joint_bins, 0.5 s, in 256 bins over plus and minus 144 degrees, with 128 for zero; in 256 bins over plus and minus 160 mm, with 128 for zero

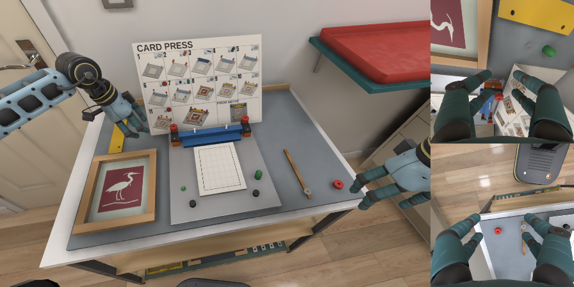R joints 143 91 -133 133 97 -98 -54, 336 -324 153, 0 0 -100, -13 99 1, 70, tips 19 -43 131, 19 43 131, -19 43 131, -19 -43 131. L joints 74 63 -71 96 -91 78 57, 534 281 109, 20 -24 -95, 89 45 8, 34, tips 18 25 131, 19 -25 131, -19 -25 131, -19 25 131. Torso joints 639. Base. Head 5 50. Camera 129 7 535, 64 6 -77, 9 -100 0

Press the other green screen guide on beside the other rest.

128 128 128 128 128 128 128 160 128 128 128 128 128 128 128 128 128 128 128 128 130 117 131 100 131 127 122 77 128 128 128 128 128 128 128 128 128 128 128 128 128 128 128 128 128 128
